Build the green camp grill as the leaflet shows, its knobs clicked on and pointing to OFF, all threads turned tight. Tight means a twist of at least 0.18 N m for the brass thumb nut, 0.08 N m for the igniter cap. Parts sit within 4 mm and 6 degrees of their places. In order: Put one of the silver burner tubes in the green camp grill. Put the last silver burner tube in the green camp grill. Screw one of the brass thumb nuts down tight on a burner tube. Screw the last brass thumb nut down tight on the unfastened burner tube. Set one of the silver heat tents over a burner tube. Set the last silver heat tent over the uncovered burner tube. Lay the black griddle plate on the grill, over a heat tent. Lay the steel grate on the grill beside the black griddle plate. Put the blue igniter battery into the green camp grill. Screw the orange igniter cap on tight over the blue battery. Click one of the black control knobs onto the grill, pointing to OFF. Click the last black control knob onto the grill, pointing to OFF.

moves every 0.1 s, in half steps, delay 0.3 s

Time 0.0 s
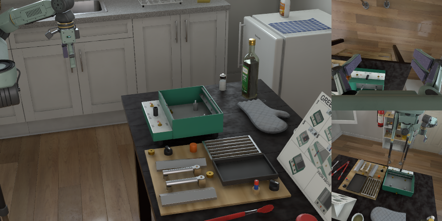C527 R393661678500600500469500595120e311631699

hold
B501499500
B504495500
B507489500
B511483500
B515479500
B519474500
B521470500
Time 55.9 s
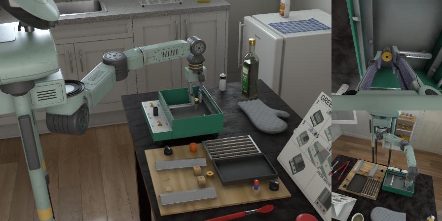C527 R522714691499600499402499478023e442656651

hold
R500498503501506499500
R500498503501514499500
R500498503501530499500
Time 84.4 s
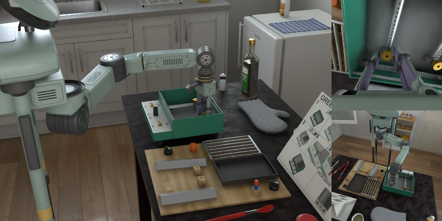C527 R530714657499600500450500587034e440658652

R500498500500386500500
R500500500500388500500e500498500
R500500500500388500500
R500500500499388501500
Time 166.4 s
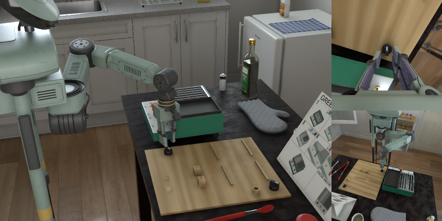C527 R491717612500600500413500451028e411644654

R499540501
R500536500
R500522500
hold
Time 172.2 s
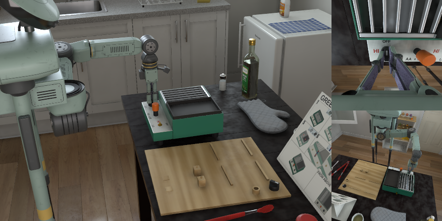C527 R474709686500600500520500402011e390645652

R500534500
hold
hold
hold
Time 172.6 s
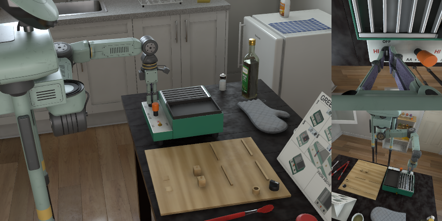C527 R474710686500600501520501402011e390646652

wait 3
R501514499
R501498499
R501496499
R501494499
hold
hold
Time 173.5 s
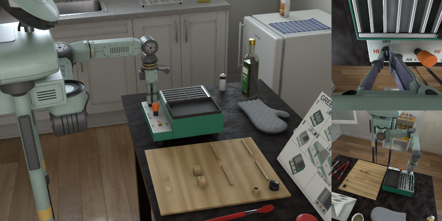C527 R474710686500600500520500402011e390646652

R501494499500500500513
hold
hold
hold
hold
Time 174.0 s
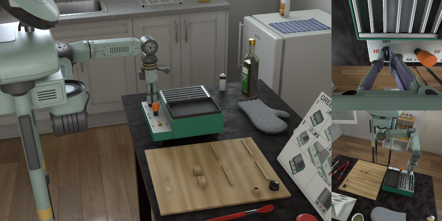C527 R474709686500600501520501402014e390646652

hold
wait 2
R499474501
R501448499500498500504
R513434482500494500500
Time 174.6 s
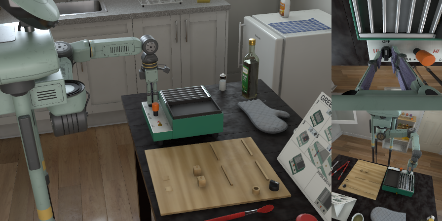C527 R474709686500600500520500402024e390645652

R529444464500488500500
R549464441500478500500
R562488423499472501500
R569500416499470501500
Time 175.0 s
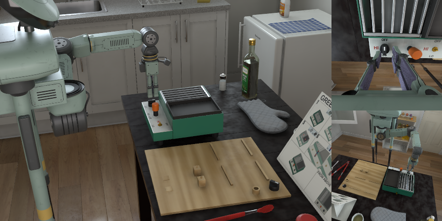C527 R476698683500600500523500403028e391641651

R569502416500470500500e549508511
R566500416499470499500e549514511
R568500414499468499500e556500505
R571500414500468500500
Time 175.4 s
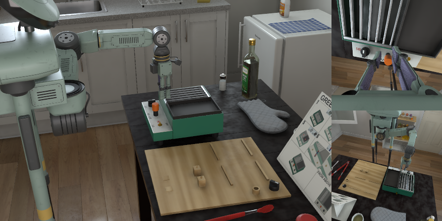C527 R489695667499600501542501409028e399635650

R571500414500468500500e569500501
R568500414499468499500e572516504
R568502417499470499500e574508497
R568502417500470500500e578492487
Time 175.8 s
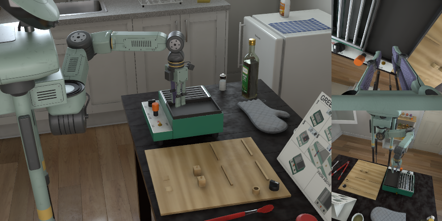C527 R503695649500600501562501421028e411635651

R568502417500470500500
R569506416499468499500
R568512417499468499500e583522483
R568516414500470500500e586530480
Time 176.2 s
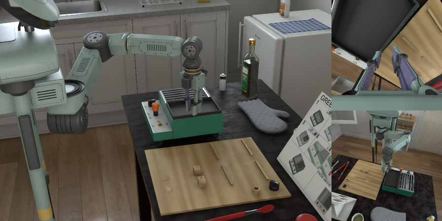C527 R517695630499600501578501438028e427636650

R566520419500470500500e584518470
R566520419500470500500
R568522417499470499500
R568522417499470499500
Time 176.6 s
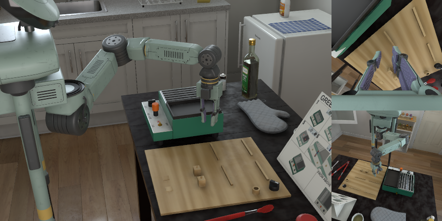C527 R532698612499600500590501457028e445639645

R568524417500470497500
R568524417501470499500
R568522417500470500500
R566520419499470499500
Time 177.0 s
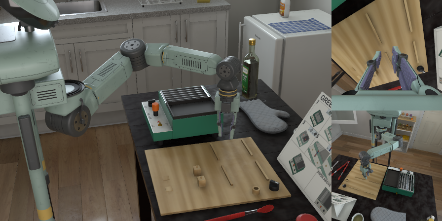C527 R546703594499600500598501478028e463640635

R566522419500470497500
R566522419500470497500
R566522419501470499500
R565520423501472499500
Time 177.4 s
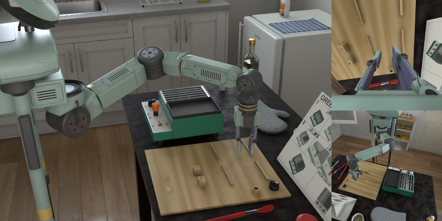C527 R560708576499600500600501501028e479643621

R559522428499474499500
R546526446499480499500
R529530467500486497500
R515520486
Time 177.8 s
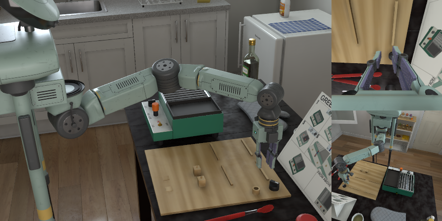C527 R574712559499600500598501522028e492648601

hold
R500500500500500500500
R499500501
hold
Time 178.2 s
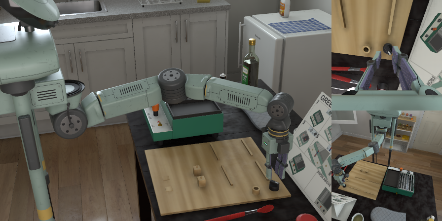C527 R579717552500600500595500531028e497652590

hold
hold
R501500501500486500500
R503500500500468500500
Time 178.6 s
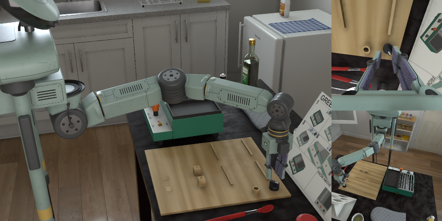C527 R579717552500600500595500531028e497652590

R503502500500454500500
R503504500500446500500
R503504500500450500500
R503504500500458500500
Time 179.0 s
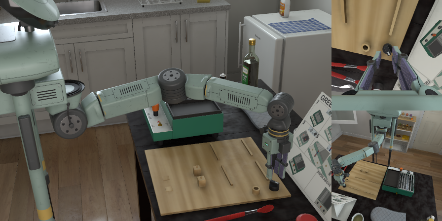C527 R579717552500600500589500545028e497652590

R503516500500474500500
R501530501500490500500
R500536500
R500532500500500500472
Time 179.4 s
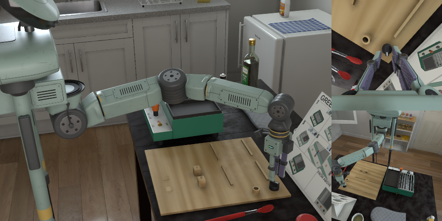C527 R580718552500600500569500572028e497652589

R500520500
hold
hold
hold
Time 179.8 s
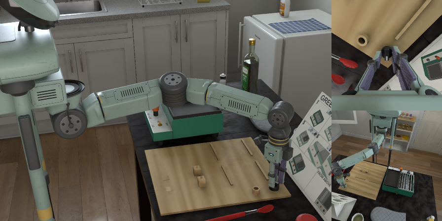C527 R580725552500600500567500574024e498655589

hold
hold
hold
hold
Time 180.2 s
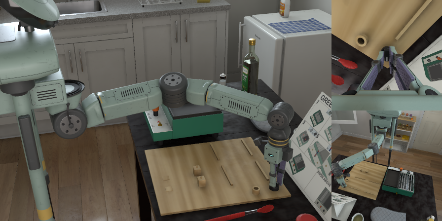C527 R580725552500600500567500574011e498656589

hold
R499478501
R494460505500504500500
R483458516500526500500
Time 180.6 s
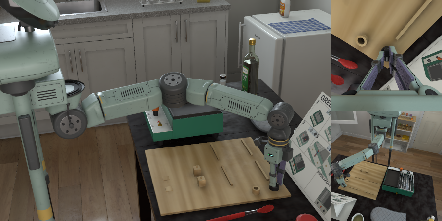C527 R580725552500600500568500574011e498656589

R468468527500552500500
R455476542500574500500
R446478548500584500500
R442480552499588501500
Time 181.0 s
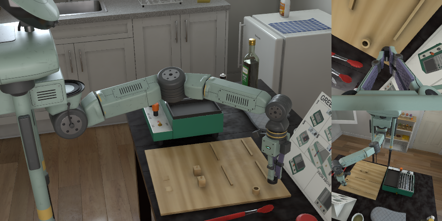C527 R577719555500600500576500565011e496652592

R442480552500590503500
R445480552501590501500
R443480553500592500500
R440480553499592501500e448500565
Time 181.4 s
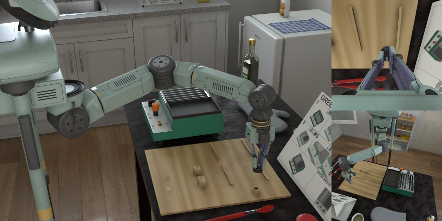C527 R566714565501600500600499508011e488647608

R442482552500590503500e450504558
R442482552501592501500
R442480552500592500500
R442480552500592500500
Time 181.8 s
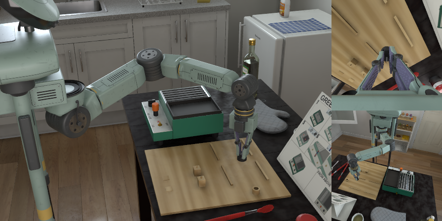C527 R554710576500600500583499445011e478645623

R443480553501592501500
R445482552501592501500
R443480551499590501500
R442480552499592501500
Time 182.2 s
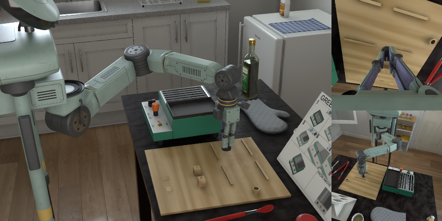C527 R542705588501600500530500405011e466645635

R443480551501590501500
R443482551501590501500
R443482551500590500500
R442480552500592500500
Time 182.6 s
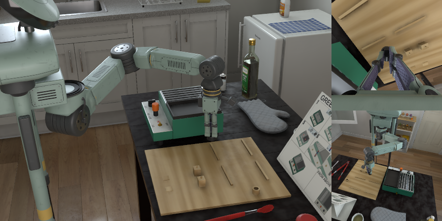C527 R529701599501600500464500407011e453646644

R442480552501592501500
R442480552501594501500e432496518
R445482552501590501500e430488513
R445480552501590501500e432488509
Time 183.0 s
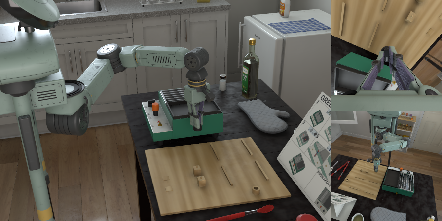C527 R517697610501600500414501449011e439649650

R443482551499592501500e426486506
R443488551499590501500e428484502
R445492552500590500500e428486499
R443496551503592500500e432504501
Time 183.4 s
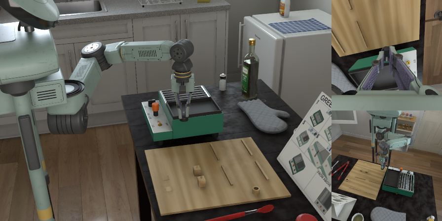C527 R505693622501600500401501514011e424648654

R442500552503592500500e431500496
R443504551500590500500e435506495
R449508545499582501500e448520497
R465530533501560501500
